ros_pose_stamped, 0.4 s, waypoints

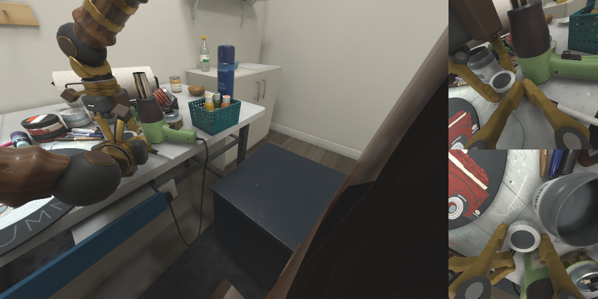R 592 -151 31, 0 -1 -100, 48 -88 1, 57. L 534 -165 32, 77 -55 -33, -59 -81 -2, 0. Camera 145 -65 254, 53 -61 -59, -75 -67 1
right_pose: {position: {x: 0.5920, y: -0.1511, z: 0.0314}, orientation: {x: 0.968, y: 0.249, z: -0.001, w: 0.006}}
right_gripper: {position: 0.0569}
left_pose: {position: {x: 0.5340, y: -0.1645, z: 0.0325}, orientation: {x: 0.773, y: -0.257, z: 0.554, w: 0.171}}
left_gripper: {position: 0.0000}

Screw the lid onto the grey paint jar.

right_pose: {position: {x: 0.5933, y: -0.1500, z: 0.0435}, orientation: {x: 0.969, y: 0.247, z: -0.003, w: 0.003}}
right_gripper: {position: 0.0475}
left_pose: {position: {x: 0.5344, y: -0.1639, z: 0.0164}, orientation: {x: 0.781, y: -0.258, z: 0.543, w: 0.170}}
